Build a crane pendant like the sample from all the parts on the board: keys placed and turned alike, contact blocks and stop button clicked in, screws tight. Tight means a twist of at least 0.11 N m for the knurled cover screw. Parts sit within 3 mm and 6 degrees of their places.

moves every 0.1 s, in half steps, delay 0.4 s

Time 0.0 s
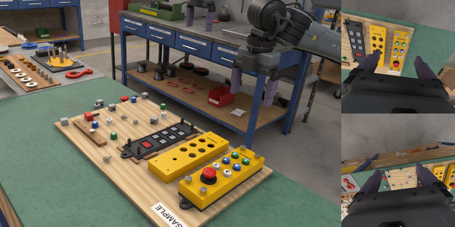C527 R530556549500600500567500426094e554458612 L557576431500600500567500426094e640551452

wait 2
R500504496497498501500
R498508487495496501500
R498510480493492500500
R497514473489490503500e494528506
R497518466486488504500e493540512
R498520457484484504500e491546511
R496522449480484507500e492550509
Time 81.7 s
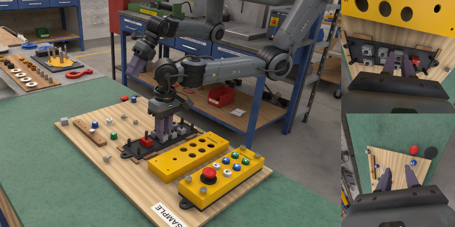C527 R465602535456585469541549577038e553571613 L500624456500600500426500433023e586567482

hold
L500502500
L499502502
L499504502
L500506500
L500508500
L500510500
L500512500
L500512500
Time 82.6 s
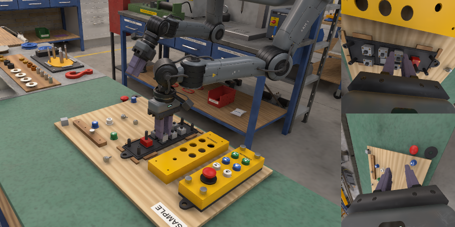C527 R465602535456585469541549577038e553571613 L499625457500600500426500433023e586567482

L500516500
L502520501
hold
hold
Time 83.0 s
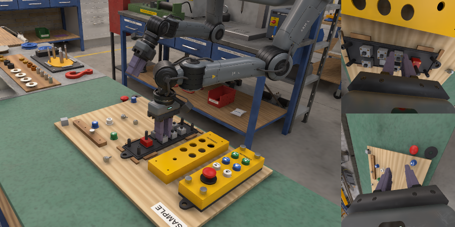C527 R465602535456585469541549577038e553571613 L499626457500600500426500433023e586566482

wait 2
L500510500
L502502501
L500498500
L500496500
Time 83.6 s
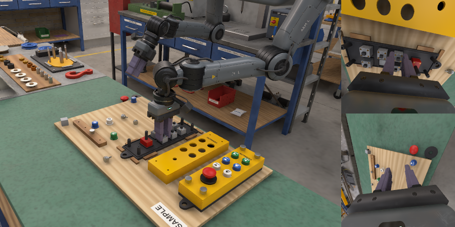C527 R465603535456585469541549577038e553571613 L499627457500600500426500433023e586566482

hold
hold
hold
hold
R500500500
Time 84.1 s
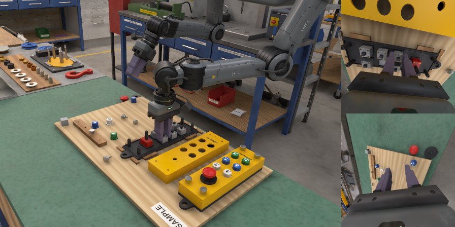C527 R465602535456585469541549577038e553571613 L499626457500600500426500433023e586567482

hold
hold
L500500500
L500502500502500501510
L500500500502500501507
L500500500
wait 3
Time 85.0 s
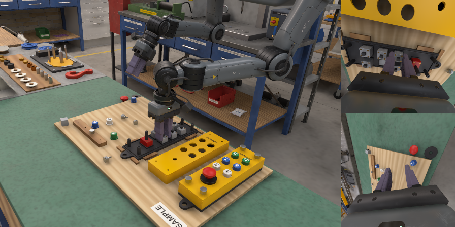C527 R465602535456585469541549577038e553571613 L499627457500600500426500433023e586567482

L500498500
L500480500
L501460498498500503500
L504452486491498523500
L506452474483494544500
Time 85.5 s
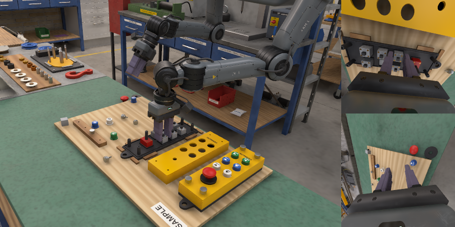C527 R465602535456585469541549577038e553571613 L499626457500600500426500433030e586567482

L508450470480492553500
L504446470481494556500
L503454476485496545500
L502470485492498530500e552506507
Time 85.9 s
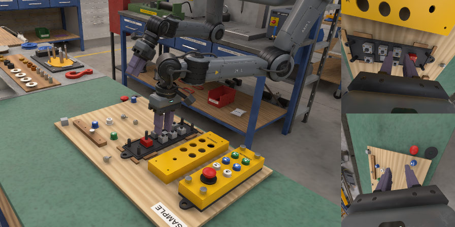C527 R465602535456585469541549577038e553571613 L499619455492600497426492433030e590568484

L500484493495498516500e523502509
Le508500502
hold
hold
